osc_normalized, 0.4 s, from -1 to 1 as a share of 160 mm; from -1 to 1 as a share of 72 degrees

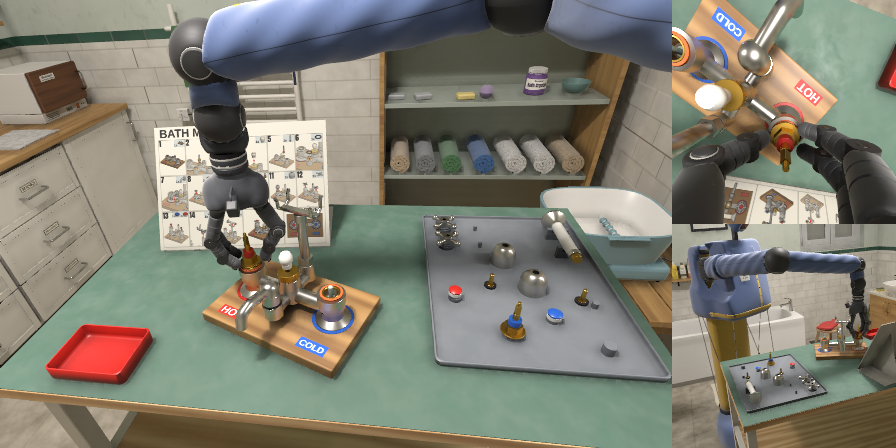R 851 82 115, 1 0 -100, 31 95 1, 34, tips 0 -29 177, 15 27 178, -15 28 178. Base. Camera 227 146 552, 78 -31 -54, -40 -91 -6

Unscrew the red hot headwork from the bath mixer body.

[0.000, 0.001, -0.003, 0.002, 0.002, -0.483, 0.55, 0.000, 0.000, 0.000, 0.000, 0.000, 0.000, 0.000, 0.000, 0.000, 0.000, 0.000, 0.000]
